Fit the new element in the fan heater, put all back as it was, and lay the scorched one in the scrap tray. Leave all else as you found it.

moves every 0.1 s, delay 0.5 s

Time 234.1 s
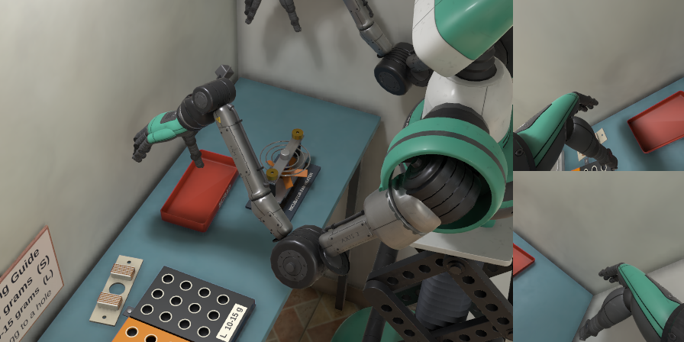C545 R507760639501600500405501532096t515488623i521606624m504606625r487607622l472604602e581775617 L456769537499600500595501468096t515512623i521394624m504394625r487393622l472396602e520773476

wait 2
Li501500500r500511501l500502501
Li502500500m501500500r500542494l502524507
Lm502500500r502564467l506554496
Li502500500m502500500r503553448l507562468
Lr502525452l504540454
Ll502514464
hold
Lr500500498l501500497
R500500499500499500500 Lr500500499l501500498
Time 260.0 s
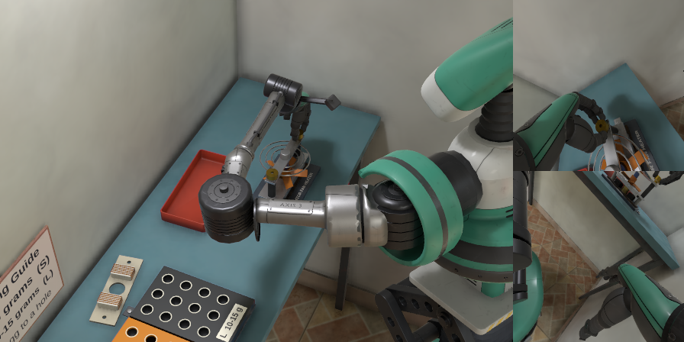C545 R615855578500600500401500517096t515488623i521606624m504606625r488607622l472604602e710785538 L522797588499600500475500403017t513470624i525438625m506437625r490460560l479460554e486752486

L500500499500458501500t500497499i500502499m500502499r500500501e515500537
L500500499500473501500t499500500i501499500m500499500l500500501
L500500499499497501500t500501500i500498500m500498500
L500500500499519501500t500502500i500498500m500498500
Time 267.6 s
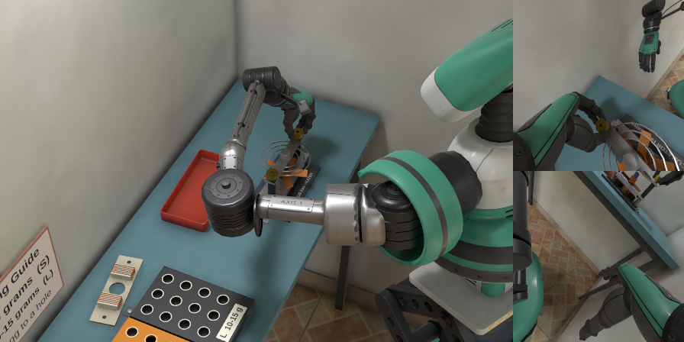C545 R615854578500600500401500517096t515488623i521606624m504606625r488607622l472604602e710785538 L521797588499600500438499422017t514470624i523436625m506438625r491460560l479460555e487755491

L501500500501446501500
L501500500500445501500e512499543
L501499501500449501500t502489497i499506498m500505498
L501499501500460501500t500498500i500501500m500501500r500500501l500500501e515499536
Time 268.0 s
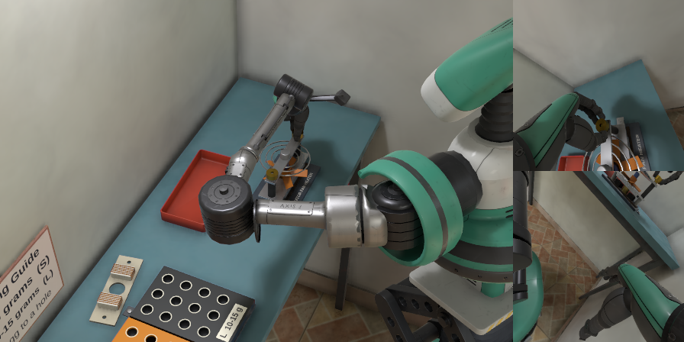C545 R615854578500600500401500517096t515488623i521606624m504606625r488607622l472604602e710784538 L522797588500600500506500400017t514470624i524436625m506438625r490459558l478459553e486753486

L500499501500477501500t500501500i500499500m500499500
L500499500500501501500t501501500i500498500m500498500
L500500500500524501500t501501500i500497500m500498500
L500500500500541500500t501502500i500497500m500497500
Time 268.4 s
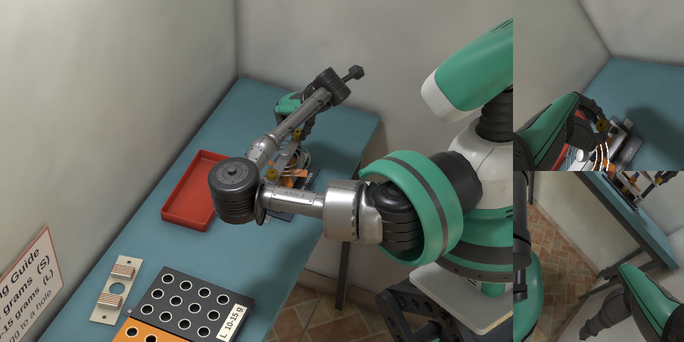C545 R615855578500600500401500517096t515488623i521606624m504606625r488607622l472604602e710784538 L522797588501600500576500435017t514470624i524437625m506438625r490458556l478458551e490755499

L500500500500550500500t501502500e485495459
L500500499500553500500
L500499499500553500500m500499500r500501501l500501501
L500499500501552499500r500501504
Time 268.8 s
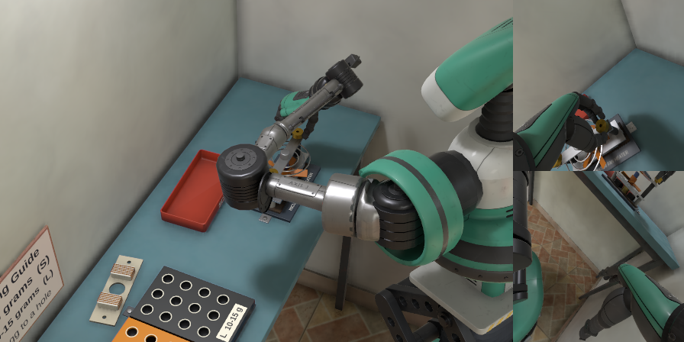C545 R615855578500600500401500517096t515488623i521606624m504606625r488607622l472604602e710784538 L522797588500600501586501449022t514472625i524435625m506436625r490459557l478458552e493755507

L499499501501550499500l501502503
L499499501501548499500l501501503e500500499
L500498500500547499500i499500500r500500502
L500499500500549500500r500500502l500500502
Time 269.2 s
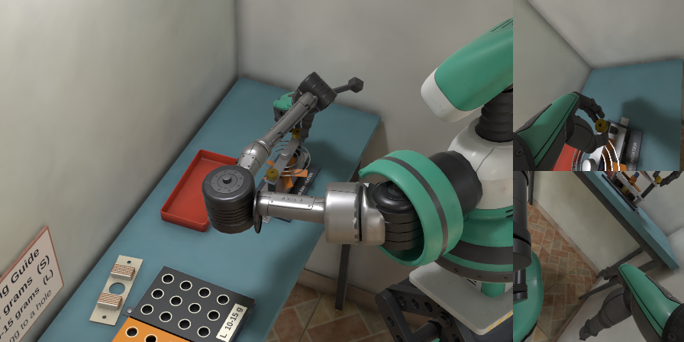C545 R615854578500600500401500517096t515488623i521606624m504606625r488607622l472604602e710784538 L522797588499600499530500405026t515474625i524433626m506433626r490459557l478458552e488753492

L500500501500552500500t500499500r500500502
L500500501500554499500r500500502l500500502
L500499500500554499500r500500502e515500544
L501499500500554500500r500500502l500500502
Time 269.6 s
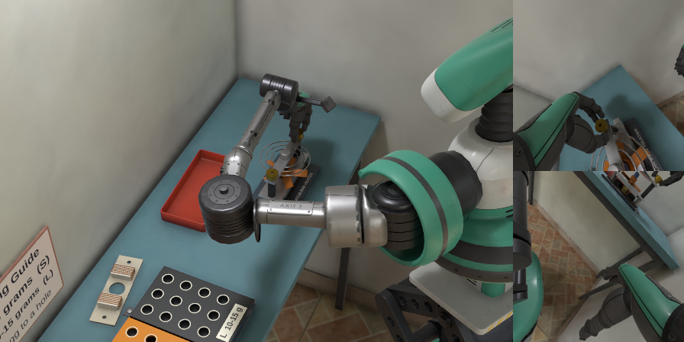C545 R615854578500600500401500517096t515488623i521606624m504606625r488607622l472604602e710784538 L522797588499600500458500409026t515474625i524432626m506433626r490460561l478460555e486753486

L500499500500554501500t500497500i500502500m500502500r500500502l501501502
L500500500500545500500t500494500i500505500m500506500r500500502
L500500500500533500500i500505500
L500500500500519501500t500499500i500506500m500506500e511493516
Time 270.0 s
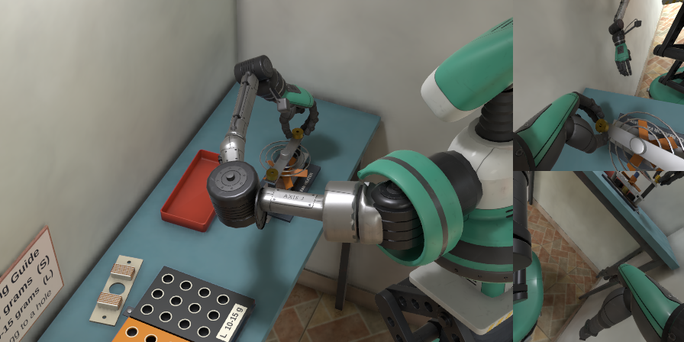C545 R615855578500600500401500517096t515488623i521606624m504606625r488607622l472604602e710784538 L522797588500600501406500465026t515474625i523432626m506433626r490460563l478460557e490756498

L500500500499508502500t500494498i500502499m500502499
Lt500487496i500504498m500503498r500500498l500500499
Lt501481494i499507497m500506496r500500497l500500497
L500499499500499500500t501484496i499506499m500505498
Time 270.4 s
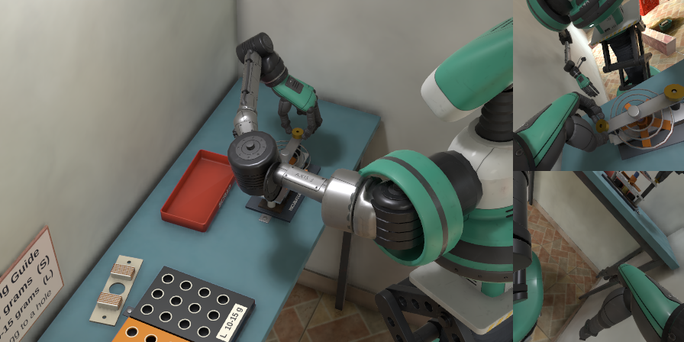C545 R615855578500600500401500517096t515488623i521606624m504606625r488607622l472604602e710785538 L522797588501600501406501535021t515472625i523435626m506436626r490460566l479461559e499755517

L500499499500491500500t502486496i499506498r500500497
L500499499500479501500t502485496i499507498m500506498r500500497l501499498
L500500499500465501500t502486496l501499498
L500500499501453500500t503484495r500500497l501499498e475505458
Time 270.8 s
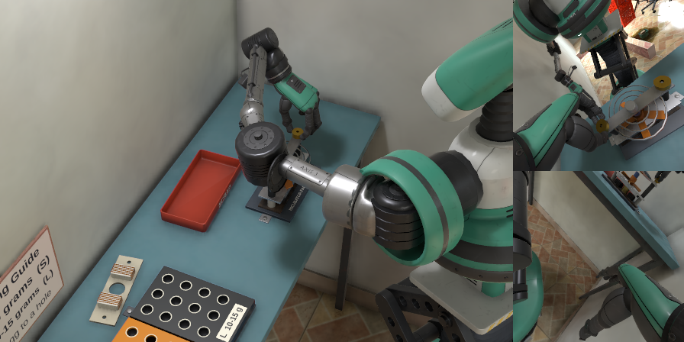C545 R615855578500600500401500517096t515488623i521606624m504606625r488607622l472604602e710784538 L522797588500600500411500546019t515471625i524436625m506438625r490460565l479461559e502753521

L500499498501447500500t503482495i498508498m499507497r500500497l500500498
L500499498501446500500t504481494m499508496l500500498
L500500499501446499500i498509497r500499497l500500498
L500500499501446499500m500508497l500499498e488491460
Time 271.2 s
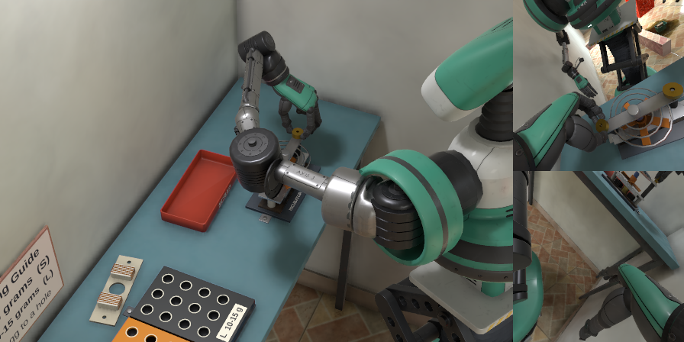C545 R615855578500600500401500517096t515488623i521606624m504606625r488607622l472604602e710784538 L522797588499600500403499526018t514471625i524437625m506438625r490460562l479460556e499754518

L500499499500448499500
L501499499501451500500
L501500499501452500500r499499499l500499499
L501500500501451500500e500501501
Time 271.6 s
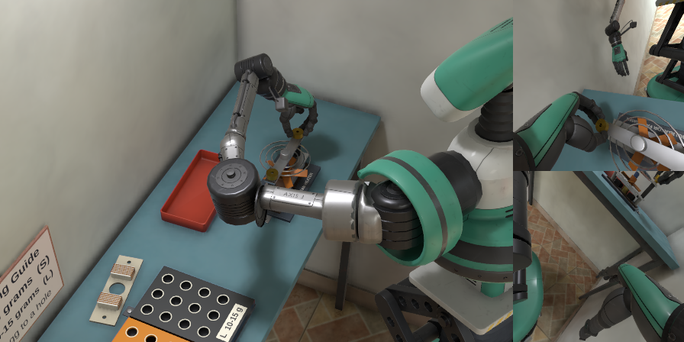C545 R615854578500600500401500517096t515488623i521606624m504606625r488607622l472604602e710784538 L521797588498600500409499460018t514470624i524436625m506438625r491460559l479460554e490756499

L501500500500450500500
L501500500500448500500
L501500500500446501500
L501499501500446501500
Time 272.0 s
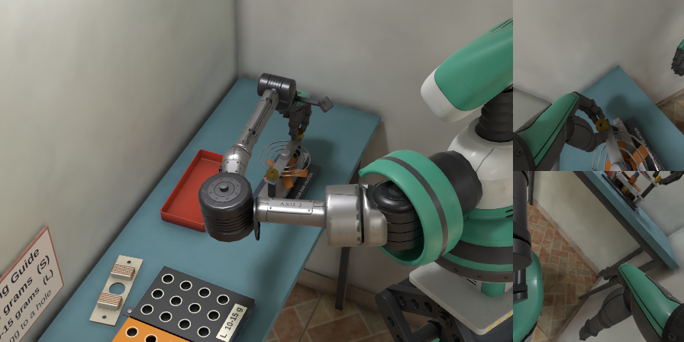C545 R615855578500600500401500517096t515488623i521606624m504606625r488607622l472604602e710784538 L521797588499600500471500404018t515470624i523436625m506437625r491459557l479459552e486752486

L500499501500450501500t502489497i499506498m500505498r500499500e516502543
L500499501500460501500t500498500i500501500m500501500r500499500
L500499500500477501500t500501500i500499500m500499500r500501500
L500500500500501501500t500501500i500498500m500498500r500501500
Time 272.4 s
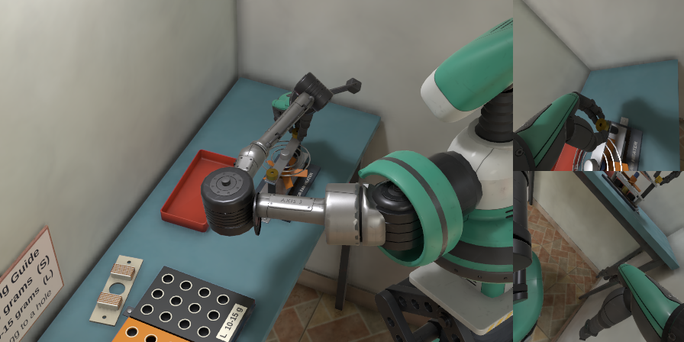C545 R615854578500600500401500517096t515488623i521606624m504606625r488607622l472604602e710785538 L522797588500600500545500411018t515470624i523436625m506438625r490458556l478458551e487753490

L500500500500523500500t501501500i500497500m500498500
L500500500500540500500t501501500i500497500m500497500e485494466
L500500500500550500500i500498500
L500499499500554500500i500501500
